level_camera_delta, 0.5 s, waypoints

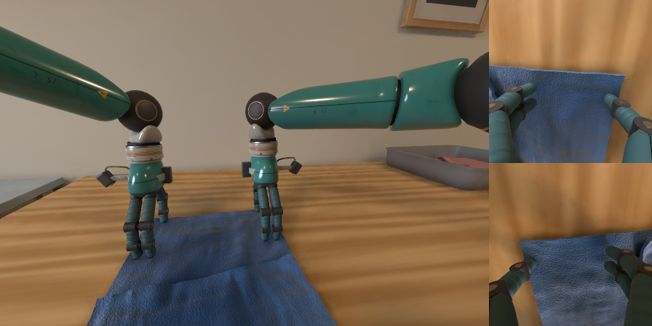R 43 237 339, 2 100 -10, 15 -10 -98, 96, tips 0 -57 146, 12 56 147, -12 56 147. L -183 237 296, 1 99 -10, -14 10 98, 94, tips 0 56 146, 12 -55 147, -12 -56 147. Base. Head -9 17. Camera 262, 0 30 96, 100 0 0

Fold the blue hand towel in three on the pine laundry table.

R499500512500500500501t500500500i500500500m500500500 L498501516500500500502t500502500i500500500m500500500 B500500500 E500500
